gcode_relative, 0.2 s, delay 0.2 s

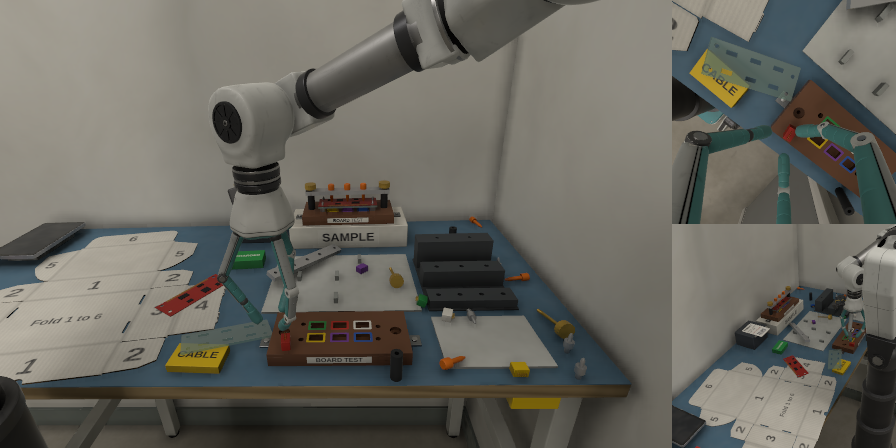R 233 -281 80, 0 0 -100, 23 -97 0, 35, tips 0 -24 199, 21 12 200, -21 12 199. Base. Camera -220 -435 435, 91 11 -41, 10 -99 -4

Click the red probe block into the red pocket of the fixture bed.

G91 G1 X-0.3 Y-1.4 Z-15.6 A0.0 B0.0 C-0.5 S35.3
